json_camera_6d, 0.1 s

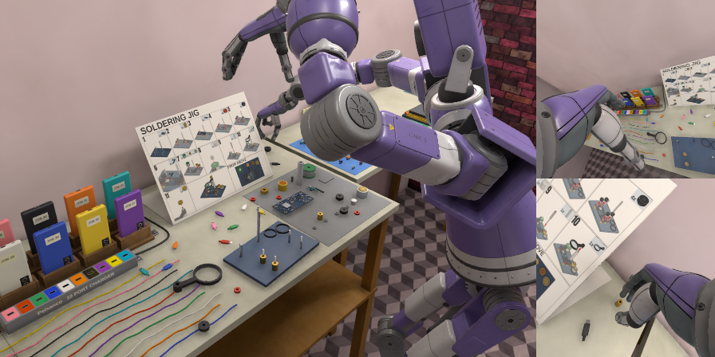R -1 -150 1765, -3 86 51, -92 -23 33, 28, tips 15 25 124, 24 68 125, 6 68 125, -10 40 66. L -16 -206 984, -3 85 52, 98 12 -14, 96, tips 15 12 123, 21 -106 124, 4 -106 125, -13 -107 122. Base. Camera 877, 3 -85 -52
{"right": {"position": [-0.001, -0.150, 1.765], "rotation": [-0.399, 0.460, -0.793, -0.916, -0.227, 0.330], "gripper": 0.028, "thumb": [0.015, 0.025, 0.124], "index": [0.024, 0.068, 0.125], "middle": [0.006, 0.068, 0.125], "ring": [-0.010, 0.040, 0.066]}, "left": {"position": [-0.016, -0.206, 0.984], "rotation": [0.186, -0.509, 0.840, 0.982, 0.121, -0.144], "gripper": 0.096, "thumb": [0.015, 0.012, 0.123], "index": [0.021, -0.106, 0.124], "middle": [0.004, -0.106, 0.125], "ring": [-0.013, -0.107, 0.122]}, "base": [0.000, 0.000, 0.000]}

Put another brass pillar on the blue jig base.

{"right": {"position": [-0.028, -0.148, 1.803], "rotation": [-0.486, 0.441, -0.755, -0.874, -0.276, 0.401], "gripper": 0.027, "thumb": [0.015, 0.025, 0.124], "index": [0.024, 0.068, 0.125], "middle": [0.006, 0.067, 0.125], "ring": [-0.010, 0.040, 0.065]}, "left": {"position": [-0.017, -0.206, 0.985], "rotation": [0.186, -0.509, 0.840, 0.982, 0.120, -0.145], "gripper": 0.096, "thumb": [0.015, 0.012, 0.123], "index": [0.021, -0.106, 0.124], "middle": [0.004, -0.106, 0.125], "ring": [-0.013, -0.107, 0.122]}, "base": [0.000, 0.000, 0.000]}
